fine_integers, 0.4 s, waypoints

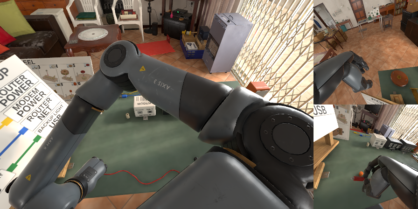R 355 75 62, 21 16 -97, 45 -89 -5, 0, tips 16 38 107, 24 51 109, 6 44 69, -13 41 61. L 459 403 498, 26 -13 -96, -18 -98 9, 30, tips 17 -23 123, 26 -70 124, 6 -70 124, -15 -70 121. Base. Head -35 50. Camera 113 -43 613, 53 -37 -77, -57 -82 0
35541,7499,6207,-29277,-6890,-3636,0,1600,3760,10744,2427,5097,10911,560,4391,6949,-1333,4146,6128,45897,40258,49777,29895,-2544,4200,3037,1684,-2299,12325,2560,-6968,12429,560,-7005,12448,-1463,-6992,12132,0,0,0,-6108,8738

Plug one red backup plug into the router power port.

35539,4275,10979,-29232,-7014,-3730,0,1798,4161,10544,2428,4782,10731,560,4394,6968,-1333,4047,6233,45904,40194,49781,29899,-2548,4200,3063,1686,-2410,12295,2556,-6973,12427,560,-6932,12451,-1475,-6996,12129,5,-1,-6,-6078,8719
